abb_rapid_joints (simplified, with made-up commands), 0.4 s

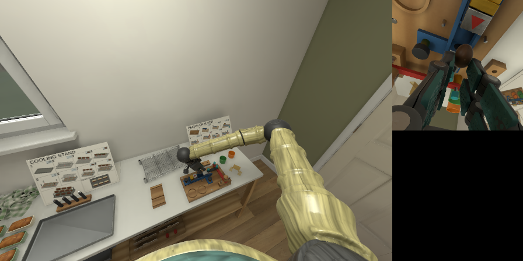R joints 85 40 68 111 63 95 -25, 665 -228 112, 10 -49 -87, 98 19 0, 19. Torso joints 822. Base. Camera 133 -27 865, 77 -24 -60, -30 -95 0
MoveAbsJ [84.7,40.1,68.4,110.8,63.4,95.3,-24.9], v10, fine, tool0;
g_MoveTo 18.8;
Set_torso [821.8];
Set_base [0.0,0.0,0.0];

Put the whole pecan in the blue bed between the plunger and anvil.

MoveAbsJ [83.9,40.4,68.5,109.7,64.6,95.7,-22.1], v40, fine, tool0;
g_MoveTo 15.8;
